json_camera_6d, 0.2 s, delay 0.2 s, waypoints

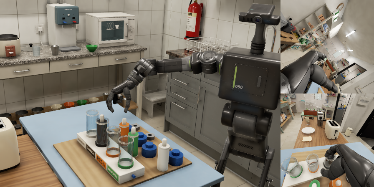R -93 70 1396, -4 99 -12, -100 -4 -5, 42, tips 15 18 124, 24 75 125, 6 75 125, -10 39 63, -21 39 58. L 481 33 1035, -95 -26 14, 21 -28 94, 96, tips 15 12 123, 21 -106 124, 4 -106 125, -13 -107 122, -28 -104 102. Base. Camera 1610, 4 -94 -35
{"right": {"position": [-0.093, 0.070, 1.396], "rotation": [0.050, -0.121, -0.991, -0.998, -0.041, -0.046], "gripper": 0.042, "thumb": [0.015, 0.018, 0.124], "index": [0.024, 0.075, 0.125], "middle": [0.006, 0.075, 0.125], "ring": [-0.010, 0.039, 0.063], "little": [-0.021, 0.039, 0.058]}, "left": {"position": [0.481, 0.033, 1.035], "rotation": [0.209, -0.922, -0.327, 0.211, -0.284, 0.935], "gripper": 0.096, "thumb": [0.015, 0.012, 0.123], "index": [0.021, -0.106, 0.124], "middle": [0.004, -0.106, 0.125], "ring": [-0.013, -0.107, 0.122], "little": [-0.028, -0.104, 0.102]}, "base": [0.000, 0.000, 0.000]}

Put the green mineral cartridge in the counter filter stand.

{"right": {"position": [-0.028, 0.111, 1.398], "rotation": [0.047, -0.109, -0.993, -0.998, -0.044, -0.043], "gripper": 0.043, "thumb": [0.015, 0.018, 0.124], "index": [0.024, 0.076, 0.125], "middle": [0.006, 0.075, 0.125], "ring": [-0.010, 0.039, 0.066], "little": [-0.021, 0.039, 0.060]}, "left": {"position": [0.481, 0.033, 1.035], "rotation": [0.209, -0.922, -0.326, 0.211, -0.283, 0.936], "gripper": 0.096, "thumb": [0.015, 0.012, 0.123], "index": [0.021, -0.106, 0.124], "middle": [0.004, -0.106, 0.125], "ring": [-0.013, -0.107, 0.122], "little": [-0.028, -0.104, 0.102]}, "base": [0.001, 0.000, 0.001]}
